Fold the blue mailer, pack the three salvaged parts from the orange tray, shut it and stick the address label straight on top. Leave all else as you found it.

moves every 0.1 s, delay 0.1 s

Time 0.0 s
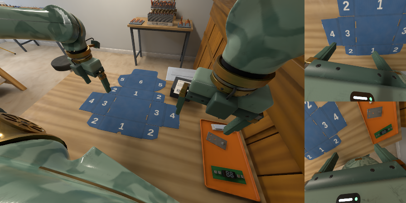C551 R529561281500600500589500453110e597517258 L440579334500600500588500452110e380512295

hold
R500497499e500494498 L500497499e502491498
R499491499e499482493 L500491499e506474495
R499483498501500500500e497471489 L499483499e509461494
R500477498e497465487 L499477498501500500500e509456493
R500473498e496463486 L500472498e509456493
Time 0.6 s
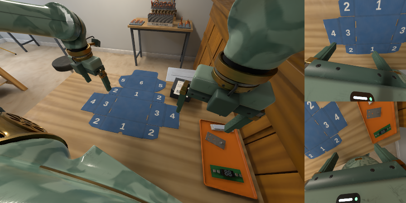C551 R530560283500600500589500454110e598514257 L440578335500600500588500452110e383506295

R500474499e495466488 L500473500e508461494
R500477500e496471490 L500477500e506468496
R500479500e496475492 L500480500e505472498
R500480500e496475492 L500480500e504473498
R500480500e496475492 L500480500e504474498
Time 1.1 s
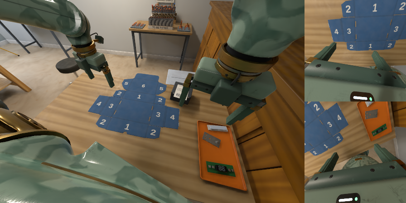C551 R532559287500600500589500453110e598509256 L443577340500600500588500452110e390498297

R500481500e497477493 L500481500e504475498
R500482500e497478494 L500482500e504476499
R501481500e497477494 L501481500e505474499
R501481500e497476493 L500480500e505474499
R500484500e497478495 L500484500e505476501
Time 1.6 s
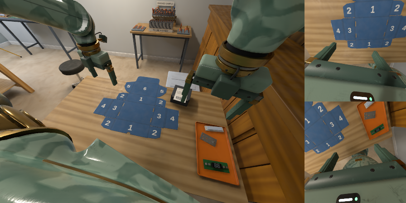C551 R535560291500600500588500453110e598507255 L445578344500600500588500452110e394495300

R500491500e497484497 L500491500e505482503
Re499493499 Le504491502
hold
hold
R500499500500500500500
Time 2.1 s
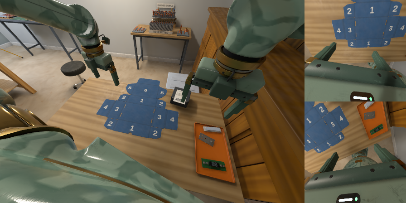C551 R535562293500600500589500454110e598506256 L446580345500600500588500452110e397493302

R500499499 L500499499
B499502503
L500500500499500500500 B496506511
B491512522
B486518533
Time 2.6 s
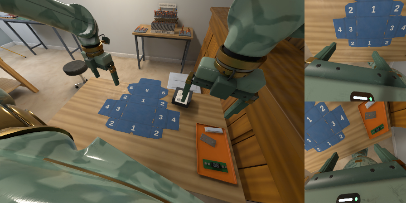C551 R535562293500600500589500453110e598506255 L446580345499600499588500452110e398493303

L497499498 B482524543
B479528551
B476531558
B475533561
B474533561
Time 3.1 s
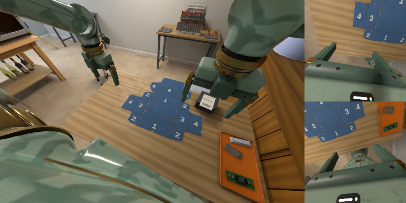C551 R535562293500600500589500454110e601506253 L446580345500600499588500452110e401493304

B475532559
B477530556
B480527549
B483523541
B488517531
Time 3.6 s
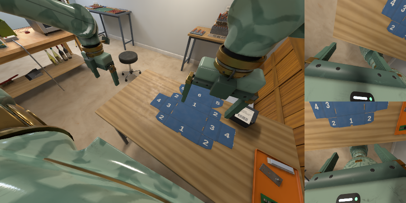C551 R536562293501600500589499453110e601506254 L446580345500600499588499452110e400493304

B493510519
L503499500
hold
hold
hold
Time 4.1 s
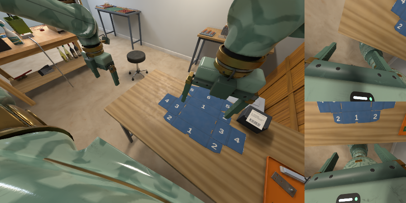C551 R536562293500600500589500453110e598506256 L446580345500600499588500452110e397493302

hold
R508502496497505505460 L502504499500499495460
R520506492493511510460 L506510499499499489460
R531510485489519518460 L512516498498498481460
R536512479486526524483 L516520498498497475489
